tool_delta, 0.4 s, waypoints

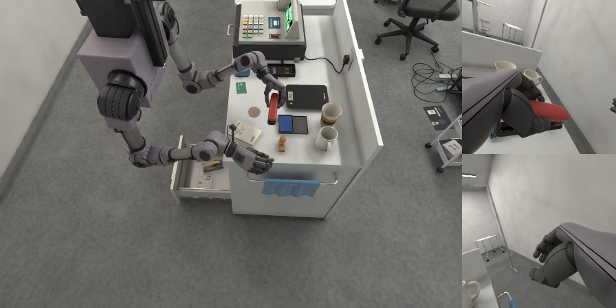R 106 960 559, 85 51 14, 36 -38 -85, 20, tips 15 29 124, 22 64 125, 5 64 126, -12 65 122, -32 66 110. L 152 961 838, -11 57 -81, -99 0 14, 29, tips 15 -21 124, 22 -67 126, 5 -64 126, -12 -60 122, -31 -61 110. Base. Camera 1888, -4 85 52, 100 4 0

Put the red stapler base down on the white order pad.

R501499501500500500501t500500500i500500500m500500500r500500500l500500500 L500500499500500500485t502485497i499508498m500505498r500502499l500499500 B408429477
